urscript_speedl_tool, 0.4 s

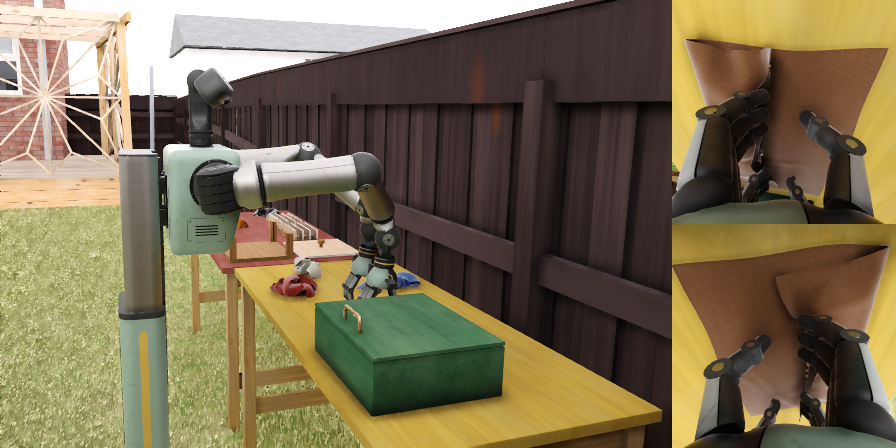R 130 598 1791, -11 99 -4, -94 -12 -31, 30, tips 0 -24 145, 23 23 147, 0 23 146, -23 23 147. L 85 598 1926, -13 99 -3, 94 14 31, 35, tips 0 27 145, 23 -26 147, 0 -26 147, -23 -26 147. Base. Camera 634, 0 18 98, 100 -1 0

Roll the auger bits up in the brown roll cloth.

speedl(in_tool([-0.001, 0.009, -0.034, -0.06, 0.00, 0.00]), a=5) # right
rq_move(147) # right
set_thumb([0.000, -0.018, 0.000]) # right
set_index([0.000, 0.019, 0.000]) # right
set_middle([0.000, 0.018, 0.000]) # right
set_ring([0.000, 0.017, 0.000]) # right
speedl(in_tool([0.000, -0.013, -0.035, 0.04, 0.00, -0.01]), a=5) # left
rq_move(145) # left
set_thumb([0.000, 0.011, 0.000]) # left
set_index([0.000, -0.013, 0.000]) # left
set_middle([0.000, -0.013, 0.000]) # left
set_ring([0.000, -0.013, 0.000]) # left
set_base([0.000, 0.000, 0.000])
